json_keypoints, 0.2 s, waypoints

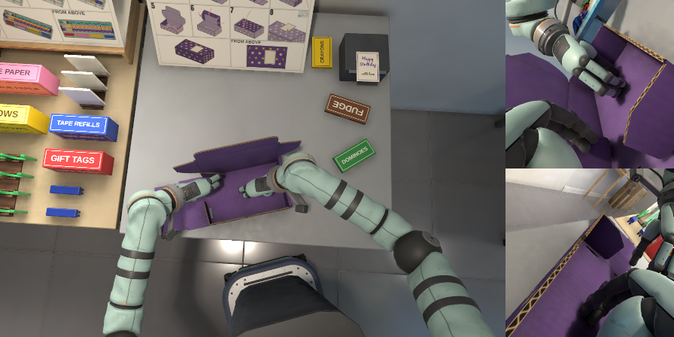R 459 -20 795, 0 1 -100, 14 99 0, 30, tips 12 17 104, 18 60 105, 4 60 105. L 508 104 825, 27 -16 -95, -15 97 -20, 40, tips 13 -13 104, 18 -66 106, 4 -65 105. Base. Camera 350 17 1745, 18 -4 -98, -24 -97 0
{"right": {"points": [459.2, -20.5, 914.9, 455.4, -44.6, 794.8, 462.5, 4.9, 795.0], "thumb": [12.4, 17.4, 104.3], "index": [17.6, 59.7, 105.3], "middle": [3.6, 60.3, 105.2]}, "left": {"points": [475.8, 122.6, 938.7, 504.0, 132.8, 818.7, 512.9, 74.7, 830.8], "thumb": [12.7, -13.0, 104.2], "index": [17.6, -65.9, 105.6], "middle": [3.8, -65.4, 105.4]}, "base": [0.0, 0.0, 0.000]}

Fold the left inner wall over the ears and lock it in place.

{"right": {"points": [459.2, -21.1, 906.5, 455.3, -45.5, 786.4, 462.4, 4.1, 786.5], "thumb": [12.7, 19.2, 104.3], "index": [16.9, 62.7, 105.9], "middle": [3.7, 60.2, 104.9]}, "left": {"points": [479.9, 114.8, 938.9, 508.0, 125.1, 818.8, 517.1, 66.5, 831.2], "thumb": [12.8, -12.8, 104.3], "index": [17.4, -65.1, 104.9], "middle": [2.8, -66.6, 105.9]}, "base": [0.0, 0.1, 0.000]}
